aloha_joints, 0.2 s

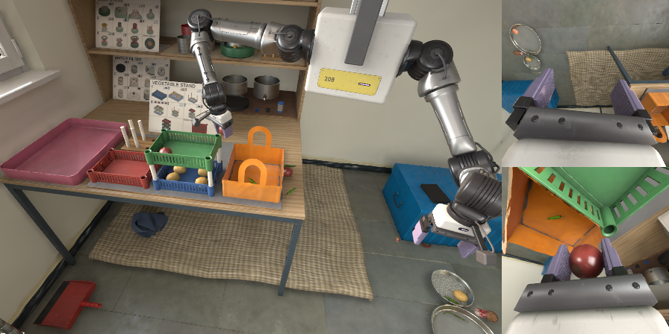R joints 41 98 -76 132 82 -65 -117, 232 -435 261, -18 10 -98, -48 -87 0, 50. L joints 39 31 -26 93 45 -115 26, 550 301 287, 0 0 -100, 0 -100 0, 94. Torso joints 482. Base. Camera 1058 -46 813, -74 -23 -63, -33 94 4
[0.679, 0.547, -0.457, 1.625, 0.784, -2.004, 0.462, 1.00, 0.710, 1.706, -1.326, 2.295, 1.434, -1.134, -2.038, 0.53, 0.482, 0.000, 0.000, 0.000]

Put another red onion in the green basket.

[0.680, 0.547, -0.458, 1.625, 0.784, -2.005, 0.462, 1.00, 0.723, 1.713, -1.288, 2.143, 1.534, -1.161, -2.214, 0.42, 0.482, 0.000, 0.000, 0.000]
